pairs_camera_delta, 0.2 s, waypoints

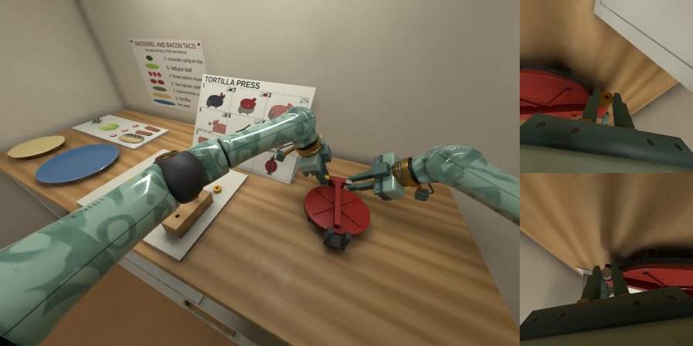R 277 31 536, -52 23 82, -29 86 -43, 19. L 198 12 554, 52 62 59, 32 -78 54, 23. Base. Head 11 40. Camera 406, 0 -77 -64

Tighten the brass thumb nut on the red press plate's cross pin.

R: position x=-1 y=+1 z=+2 rotation rx=-18.0 ry=-3.4 rz=+5.0 grip=-19 | L: position x=-1 y=+0 z=+1 rotation rx=+11.0 ry=+1.8 rz=-3.0 grip=-23 | base forward=+0 left=+0 turn_left=+0.0 | head pan=-0.1 tilt=+0.0
